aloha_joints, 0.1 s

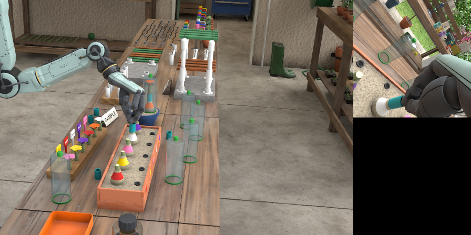R joints -18 -1 118 -27 -79 6, 563 56 160, 10 -35 -93, 99 4 9, 0, tips 18 54 147, 29 56 149, 8 63 150, -14 50 70. Torso joints 742. Base. Camera 1089 -1470 817, -21 90 -37, 97 25 5
[-0.319, -0.011, 2.054, -0.478, -1.379, 0.100, 0.00, 0.018, 0.054, 0.147, 0.029, 0.056, 0.149, 0.008, 0.063, 0.150, -0.014, 0.050, 0.070, 0.742, 0.000, 0.000, 0.000]

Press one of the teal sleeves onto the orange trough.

[-0.245, -0.001, 2.087, -0.327, -1.398, 0.075, 0.00, 0.019, 0.043, 0.148, 0.031, 0.071, 0.151, 0.008, 0.072, 0.149, -0.014, 0.049, 0.076, 0.743, 0.000, 0.000, 0.000]
